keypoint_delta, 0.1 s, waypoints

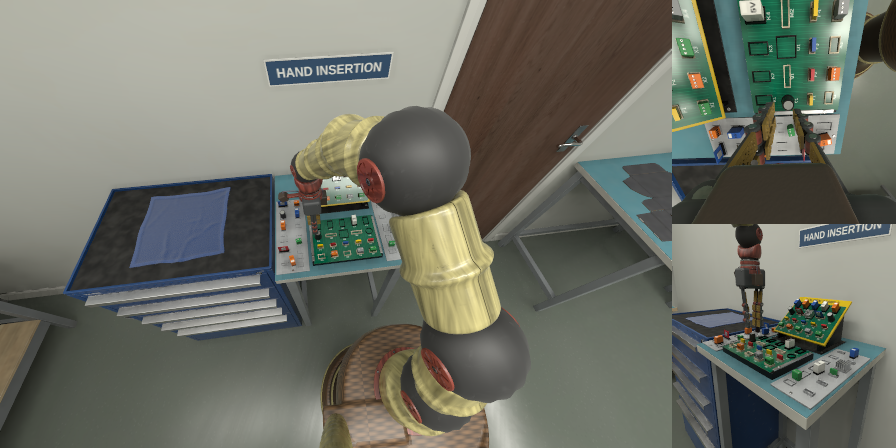R -73 728 475, 0 100 1, 14 1 -99, 29. Camera 821, 0 83 55, 100 0 0

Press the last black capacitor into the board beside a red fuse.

R405491569499501504500501494
